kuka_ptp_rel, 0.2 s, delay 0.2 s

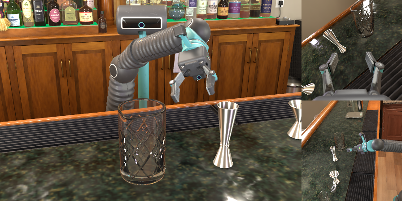R joints -26 7 62 -48 66 -109, 646 108 1082, 83 -35 -43, -50 -80 -33, 72. Torso joints 138. Camera 1329 -164 1347, -90 23 -36, 25 97 0

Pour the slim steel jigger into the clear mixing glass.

PTP_REL {A1 1.08, A2 0.50, A3 0.83, A4 0.67, A5 -5.75, A6 -7.59}
